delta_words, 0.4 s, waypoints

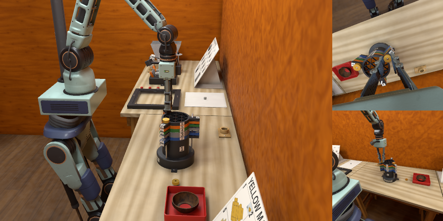R 5 493 1227, 0 100 0, 13 0 99, 24. Base. Camera 718, 0 39 92, 100 1 0

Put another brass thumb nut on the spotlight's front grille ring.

R left 1 down 2 ccw 12 open 10 B500500500
